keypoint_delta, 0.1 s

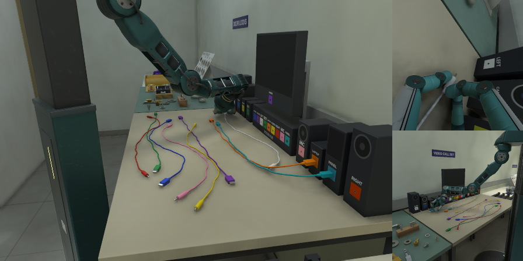R 132 332 1370, 10 53 85, 89 -43 16, 18, tips 0 -20 153, -11 -6 133, -17 10 153. Base. Camera 1210, -1 30 95, 100 3 0

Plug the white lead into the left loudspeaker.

R501507504496503499504499500t500500500i499499497m500500500
